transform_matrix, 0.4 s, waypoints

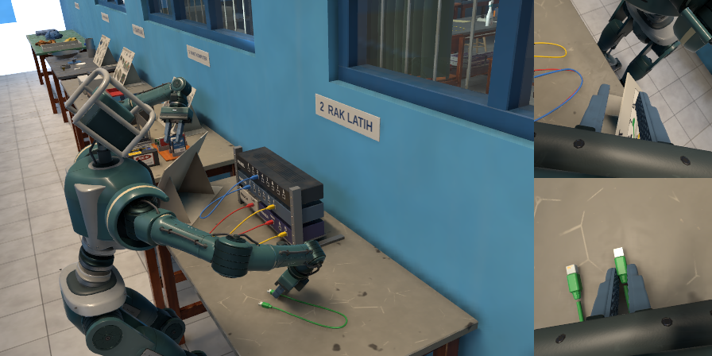R 382 -348 796, -26 52 -81, 89 46 0, 12. L 320 247 1135, -46 -45 -76, -70 71 1, 34. Base. Camera -235 -1445 1742, 44 80 -41, 86 -51 -7
right matrix: -0.377 0.888 -0.263 0.382 0.723 0.459 0.516 -0.348 0.580 0.004 -0.815 0.796; gripper: 0.012
left matrix: -0.542 -0.701 -0.464 0.320 -0.538 0.714 -0.448 0.247 0.645 0.007 -0.764 1.135; gripper: 0.034
base: 0.000 0.000 0.000

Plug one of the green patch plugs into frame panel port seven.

right matrix: 0.010 1.000 0.015 0.373 0.812 -0.017 0.584 -0.281 0.584 0.006 -0.812 0.860; gripper: 0.000
left matrix: -0.542 -0.701 -0.464 0.320 -0.538 0.714 -0.448 0.246 0.645 0.007 -0.764 1.135
